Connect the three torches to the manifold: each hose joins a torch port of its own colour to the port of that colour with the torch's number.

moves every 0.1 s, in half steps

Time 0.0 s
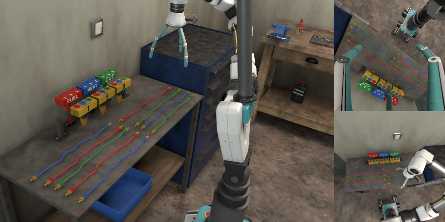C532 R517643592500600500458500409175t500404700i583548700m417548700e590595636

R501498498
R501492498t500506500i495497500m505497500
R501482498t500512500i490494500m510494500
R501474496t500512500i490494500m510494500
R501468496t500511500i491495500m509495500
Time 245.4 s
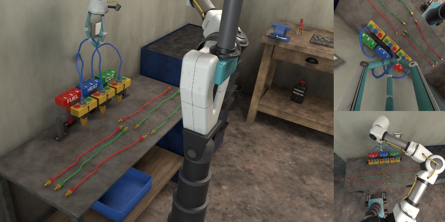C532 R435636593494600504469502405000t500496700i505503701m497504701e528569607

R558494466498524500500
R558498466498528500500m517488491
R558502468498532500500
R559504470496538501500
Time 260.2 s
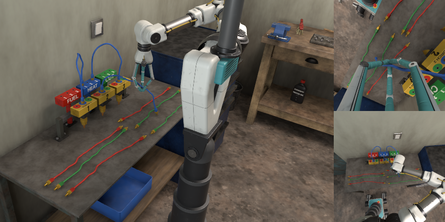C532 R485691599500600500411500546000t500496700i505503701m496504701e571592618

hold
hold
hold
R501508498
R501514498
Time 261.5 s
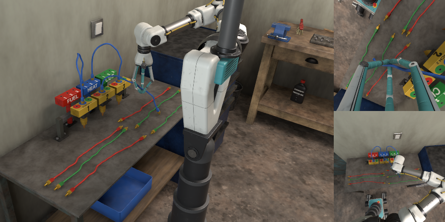C532 R485693599500600500411500546000t500495700i505503700m496504700e570593618

Rt500475500i520511499m479510499
Rt500476500i520512500m477512499
R500496500t500487500m481510500
R499490506m494503500
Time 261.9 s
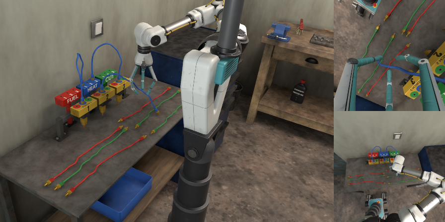C532 R485693599500600500411500546049t500470699i525515699m471517699e570593619

R499480515m500500501
R502464516m503498500
R503448514m502499500
R504442507
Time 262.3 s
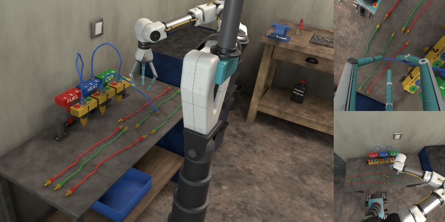C532 R485688602500600500411500546048t500470700i526515699m473515700e572592618

R505442503
R504458499
hold
hold
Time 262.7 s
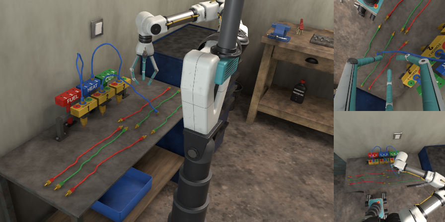C532 R486682603500600500411500546047t500470700i526515699m474515700e574591618

hold
hold
R503498495502500500500
R514498489507500496500e504494499
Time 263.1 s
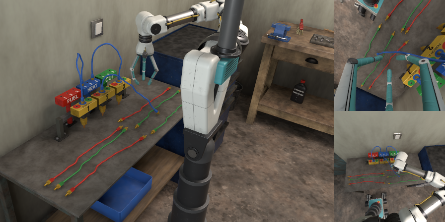C532 R486682603500600500411500546047t500470700i526515699m474515700e574591618

R530500479512500491500
R550502466519500485500
R566506456526502480500
R575516450537502473500
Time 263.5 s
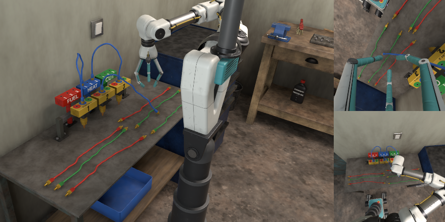C532 R494683599508599511412503547047t500470700i526515699m474515700e573590618

R575530450544502467500
R562562451551502461500e367502504
R546594459551504461500e324518494
R521616483544502467500e338554491
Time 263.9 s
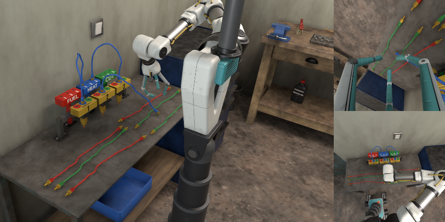C532 R505692594528589535413508549047t500470700i526515699m474515700e555590618

R496622509532502478500
R486612530e434580489
R483596541e483576496
R485576541502500500500e508566500
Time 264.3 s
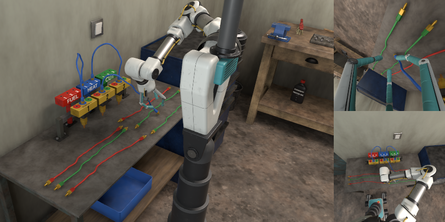C532 R503709599535583544414509551047t500470700i526515699m474515700e539601616

R487558534e515554501
R492536520e513532501
R496516509
hold
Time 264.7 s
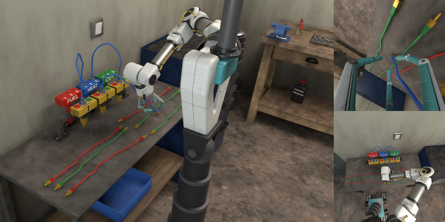C532 R502716602535583544414509551047t500470700i526515699m474515700e540608616

hold
hold
R504516509502500500500
R506534519504502499500
R510548526506502501500e512534499
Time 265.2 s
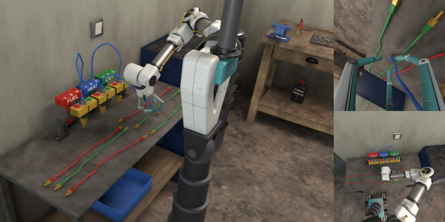C532 R502718604535582545414509551047t500470700i526515699m474515700e540609616

R511548528e518544498
R509540522e520536499
R508530519e516522500
Re510512500
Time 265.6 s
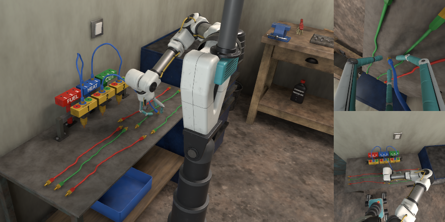C532 R504725608535582546415507552047t500470700i526515699m474515700e542614616

hold
hold
hold
hold
R500498498t500506500i496497500m505497500
